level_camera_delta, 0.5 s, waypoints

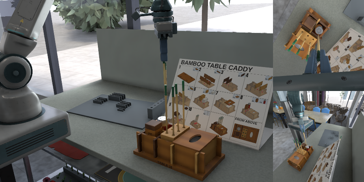R 80 201 943, 0 100 1, -3 -1 100, 6. Base. Camera 1345, -2 32 95, 100 7 0

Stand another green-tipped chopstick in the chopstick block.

R514520442500525500494 B500500500
